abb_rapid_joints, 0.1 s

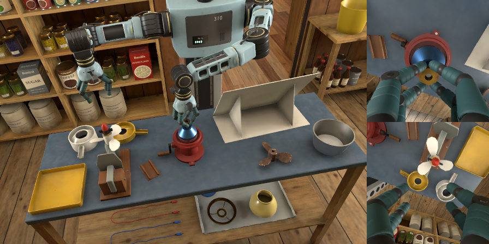R joints 123 100 -100 112 -87 113 -100, 335 -482 1157, 0 0 -100, 39 -92 0, 60, tips 18 -38 131, 19 38 131, -19 40 131, -19 -40 131. L joints 89 -17 -99 63 -86 82 -166, 405 -163 1008, -1 0 -100, -42 91 1, 2, tips 20 9 130, 19 -9 130, -19 -8 130, -19 11 130. Torso joints 787. Base. Camera 1227 -234 1783, -73 5 -68, 14 99 -8
T_ROB_R: MoveAbsJ [122.8,100.4,-99.9,111.7,-87.2,113.0,-100.4], vmax, fine, tool0;
T_ROB_R: g_MoveTo 60.1;
T_ROB_R: Set_thumb [18.3,-38.2,131.2];
T_ROB_R: Set_index [18.6,38.1,131.2];
T_ROB_R: Set_middle [-18.6,40.1,131.1];
T_ROB_R: Set_ring [-18.6,-40.0,130.9];
T_ROB_L: MoveAbsJ [89.5,-16.7,-98.7,63.2,-85.9,82.3,-165.5], vmax, fine, tool0;
T_ROB_L: g_MoveTo 2.3;
T_ROB_L: Set_thumb [20.1,9.1,129.8];
T_ROB_L: Set_index [18.6,-9.4,130.2];
T_ROB_L: Set_middle [-18.6,-7.6,129.9];
T_ROB_L: Set_ring [-18.6,10.7,130.2];
Set_torso [787.3];
Set_base [0.0,0.0,0.0];

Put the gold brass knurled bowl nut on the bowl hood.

T_ROB_R: g_MoveTo 60.3;
T_ROB_R: Set_thumb [18.3,-38.0,131.1];
T_ROB_R: Set_index [18.6,38.4,131.3];
T_ROB_R: Set_middle [-18.6,39.8,131.0];
T_ROB_R: Set_ring [-18.6,-40.0,130.8];
T_ROB_L: MoveAbsJ [89.4,-16.7,-98.7,63.2,-85.9,82.3,-164.5], vmax, fine, tool0;
T_ROB_L: g_MoveTo 23.6;
T_ROB_L: Set_thumb [19.1,21.1,130.8];
T_ROB_L: Set_index [18.6,-21.4,131.2];
T_ROB_L: Set_middle [-18.6,-21.6,130.9];
T_ROB_L: Set_ring [-18.6,20.7,131.2];
Set_base [0.2,0.1,0.0];
